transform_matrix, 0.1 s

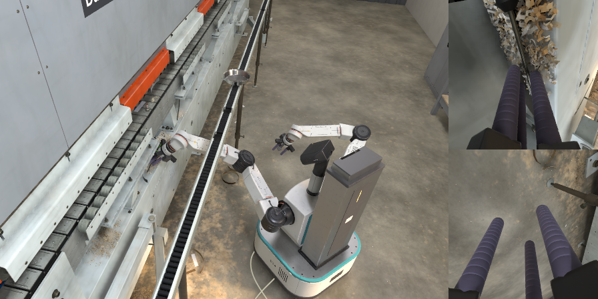R 555 -230 395, 45 4 -89, 37 90 23, 56. L 671 634 592, 43 56 -70, -49 -51 -71, 19. Camera -663 1108 1837, 62 -45 -64, -56 -83 4
right matrix: -0.814 0.366 0.452 0.555 0.428 0.903 0.041 -0.230 -0.393 0.227 -0.891 0.395; gripper: 0.056
left matrix: 0.754 -0.492 0.435 0.671 -0.654 -0.505 0.563 0.634 -0.057 -0.709 -0.703 0.592; gripper: 0.019

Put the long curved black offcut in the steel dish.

left matrix: 0.754 -0.492 0.435 0.664 -0.655 -0.506 0.562 0.625 -0.056 -0.709 -0.703 0.603
